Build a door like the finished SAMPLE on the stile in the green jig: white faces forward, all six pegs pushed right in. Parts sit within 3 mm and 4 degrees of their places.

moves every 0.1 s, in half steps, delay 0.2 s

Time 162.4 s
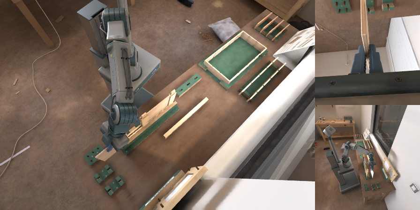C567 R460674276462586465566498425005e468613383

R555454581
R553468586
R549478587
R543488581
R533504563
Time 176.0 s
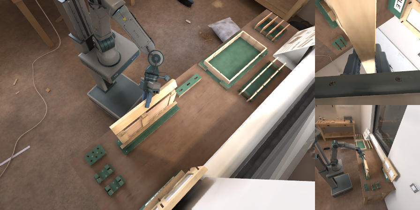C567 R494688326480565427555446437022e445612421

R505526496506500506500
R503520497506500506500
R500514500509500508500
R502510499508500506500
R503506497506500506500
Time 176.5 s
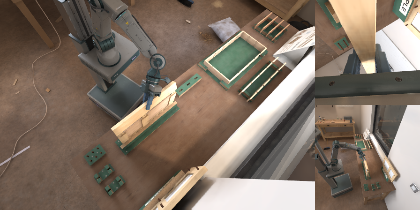C567 R495693325477568431558452434022e448614417

R504502494506500504500
R506500494506500504500
R506498494506500506500
R505498496511498509500
R504500494515500514500
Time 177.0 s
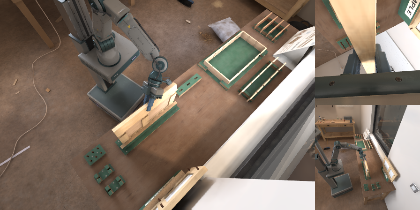C567 R496694324473571435560459431022e450615413

R503500495520500517500
R505502496521500519500
R503502497523500520500
R503504497523500520500
R503506495524500522500
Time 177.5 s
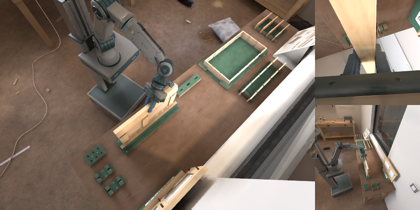C567 R497694323463576447565480426022e455619407

R503506497523500520500
R502504499515500514500
hold
R499498503500500500500
hold
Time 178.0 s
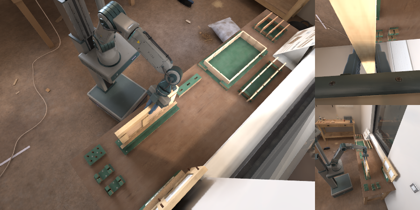C567 R497695322452578459566501425022e460624400

hold
R498506501
R499514503
R498522501
R500524500
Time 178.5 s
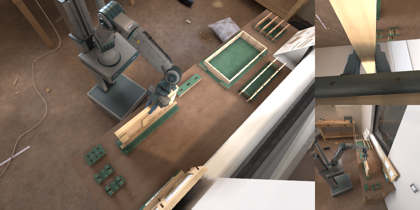C567 R497696323453578459566500425022e460624400

R500522500
R501516502
R500510500
R500506500
hold
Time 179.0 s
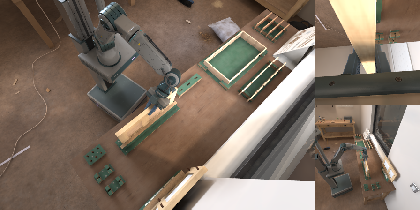C567 R497700323453578458566500425022e460625399

hold
R500508500500500500524
hold
hold
hold
R500498500
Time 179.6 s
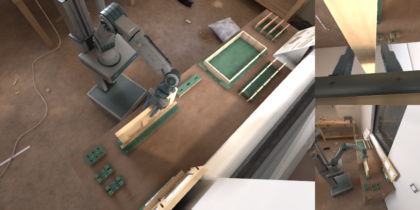C567 R497701323453578459566500425046e461625399

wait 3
R497468499
R491438497499498498500
R458436488498490492500
R426460478495482485500
R400480471493478479500
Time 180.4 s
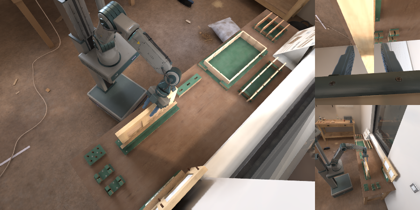C567 R496694322454578458567499426046e456622402

R398490470493476477500
R400500469494476481500
R401510467494478483500
R402524462494482489500
R407538459494484494494
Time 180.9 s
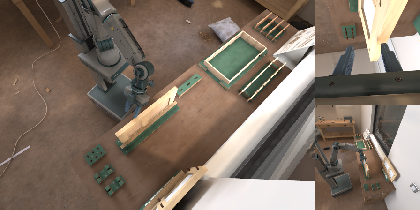C567 R472691315476581447579484440046e438612415

R414556456496486499500
R421566456497490503495
R427576456496494508500
R435580456497496511495
R442586456499498515500
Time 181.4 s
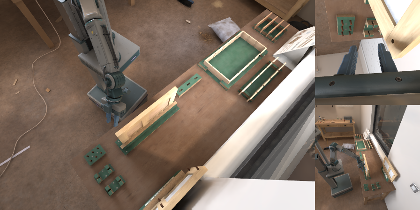C567 R450703304486580442584479451035e433614410

R444588457497500516495e519536429
R447590458497500516500
R447590458497500518496
R448590456497500518500
R450588457497502518497
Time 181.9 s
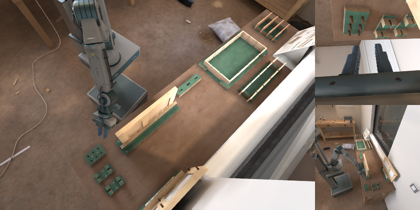C567 R435725294477576440587489452021e439623392

R457576463497502516500
R465560469497500511500
R479532481498500507500
R491510492
hold
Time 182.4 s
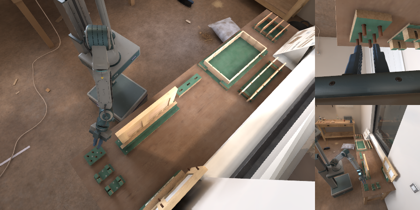C567 R425744284467572439588499452018e446636378

hold
R500500500
R500506500
R499520498
R497530497
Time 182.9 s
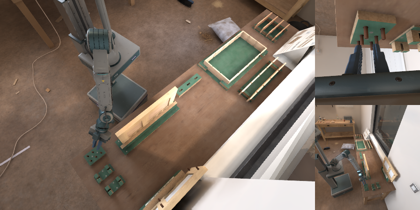C567 R424745284467572439588500452018e446636377

R496532495
R499524496
hold
hold
hold
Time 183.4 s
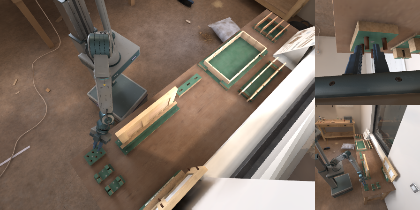C567 R424751283467572439587500452018e446640374

R501500502500500500482
hold
R500500500
hold
hold
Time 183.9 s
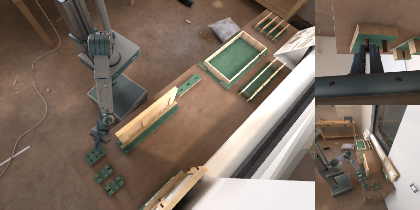C567 R424751283467572439587499452006e446640374

hold
R500484500
R500468500
R500452500
R501448502
R500464500
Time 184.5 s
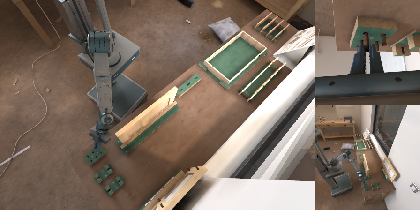C567 R424746283467572439588499452006e446637377

R500484500
hold
R500500500
hold
R509500510499504496500
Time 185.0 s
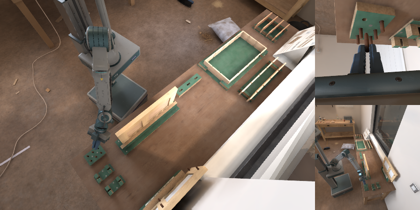C567 R424741283467572439587500452006e446634379

R528502527500510487500
R546504546499518477500
R558504557501524470500
R562506562500526468500
R564506563500528468500
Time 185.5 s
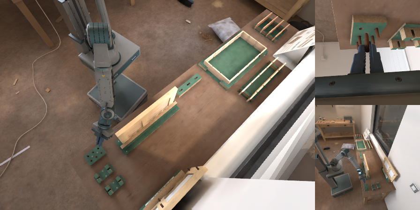C567 R432742291470576442581488442006e447631383

R567506565500528468500
R564506563502526468500
R564504561502526468500
R563506558502526468500
R565504557502526468500
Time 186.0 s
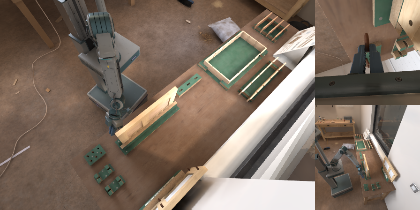C567 R448743307479583449559469425006e448626391

R562504556502526468500
R560504554504526467500
R561504552504526467500e496486520
R561504552504524467500e499488521
R561502552502524468500e504488524
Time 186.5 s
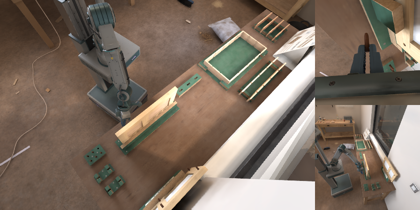C567 R463743321491588454530458414006e449622398

R560502550504524467500e508490525
R560502548504526467500e512490525
R560502548504526467500
R560502548504524467500
R559500546504524467500
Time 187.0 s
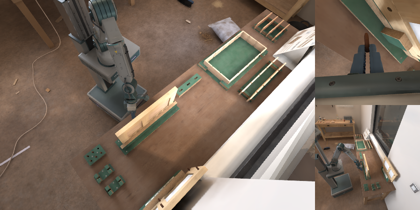C567 R478744333506590457498457410006e452619404

R556500545504524467500
R558500544504524467500
R558500544504524467500
R556500545504524467500
R556498545504524467500
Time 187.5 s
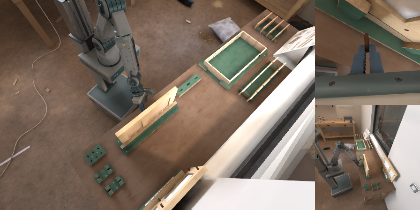C567 R493744345523587457467465412006e461619414

R556498545504524467500
R558498542504524465500
R556498543504524465500
R556498543504524467500
R555498541505524469500
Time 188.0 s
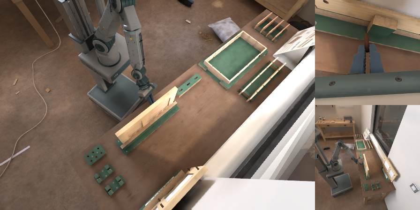C567 R507744356537580453441482421006e469620424

R557498539503522470500e536514541
R553498527502518474500
R550502511503512482500
R539504496501506489500
R522504495501502496500
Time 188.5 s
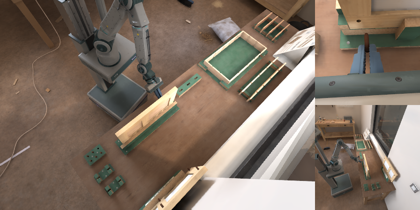C567 R520743363546572448426499433006e477623432

hold
hold
hold
R504500492
R508500485
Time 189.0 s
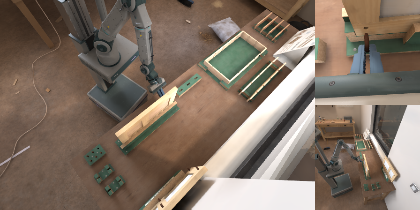C567 R523744363547571448425501434006e479624432

R513500481
R515500481498502501500
R515500482
R517500480
R512500484
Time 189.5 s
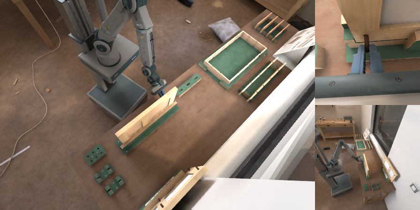C567 R526744359546571447425500434006e481626430

R508500491
hold
R501500497
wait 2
R499500498500500500500
R500500500500500500512
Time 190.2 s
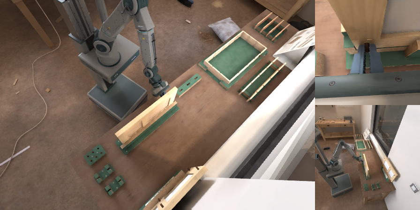C567 R528744357546571447425500434006e481626429

hold
hold
hold
R497500503
R483500518
R471500533
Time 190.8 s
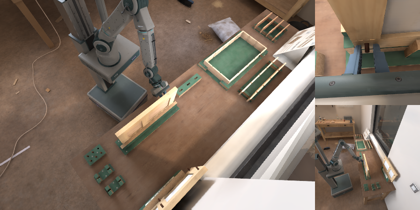C567 R527744357546571447425500434018e481626429

R474498529
hold
hold
hold
hold
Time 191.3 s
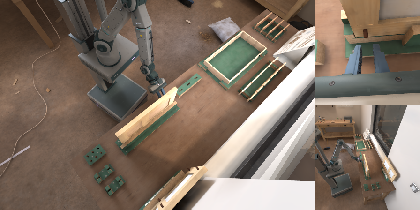C567 R523744362546571447425500434018e479625432

R481500500500492506500
R460498498496484514500
R443496485494478521500
R441498473492474526500
R442500462490472528500
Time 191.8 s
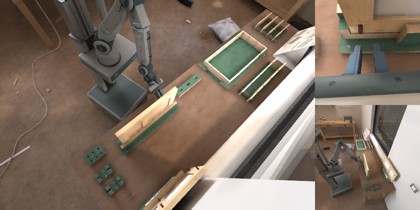C567 R517743361545574450431493428018e475622429

R441500460490472528500
R441500460490472528500
R441498460491472530500
R439498461491472530500
R439498461492472528500e477496474
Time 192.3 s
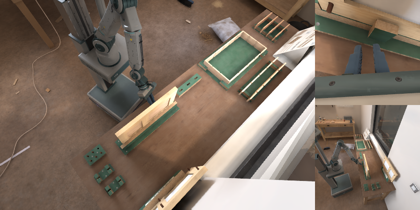C567 R502743351538580454456472415018e468620421

R439500461492472528500e481498475
R441500460490472528500e481498475
R441498460490472528500e479498475
R439498461490472528500
R440498458491472530500
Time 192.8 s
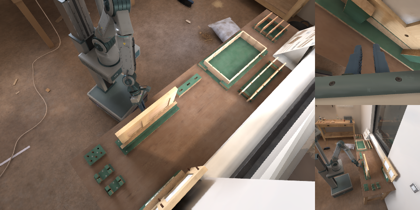C567 R487743341530585456487458410018e463619415

R442500458491472530500
R442500458490472528500
R442500458490472528500
R442498456491472530500
R443498453491472530500
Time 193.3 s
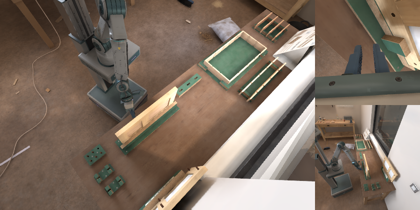C567 R473743331520587455520452415018e460620409

R444498451490472528500
R447500452490472528500
R446500450491474530500
R447500448491474530500
R449500445491474530500e514522472
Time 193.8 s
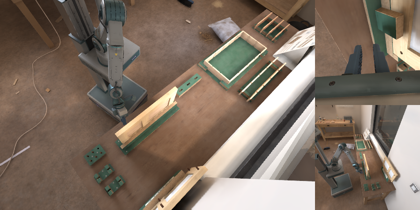C567 R459743319509587452552455428018e461623402

R449500445489472531500e516524470
R452500442489472531500e517528469
R451500440489474531500e521532466
R456502434489476531500e529540466
R458502434489476531500e535546464
